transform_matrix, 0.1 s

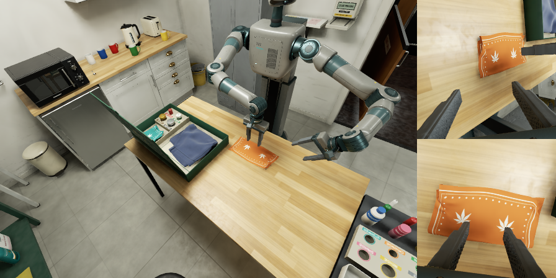R 565 213 108, 0 0 -100, 0 -100 0, 60. L 516 455 149, 0 -67 -74, 0 -74 67, 90. Base. Camera 1238 582 978, -45 -50 -74, -66 74 -11
right matrix: 1.000 -0.001 0.004 0.565 -0.001 -1.000 -0.004 0.213 0.004 0.004 -1.000 0.108; gripper: 0.060
left matrix: 1.000 -0.001 0.001 0.516 0.000 -0.743 -0.669 0.455 0.001 0.669 -0.743 0.149; gripper: 0.090
base: 0.000 0.000 0.000

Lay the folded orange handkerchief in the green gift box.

right matrix: 1.000 -0.001 0.004 0.565 -0.001 -1.000 -0.004 0.214 0.004 0.004 -1.000 0.103
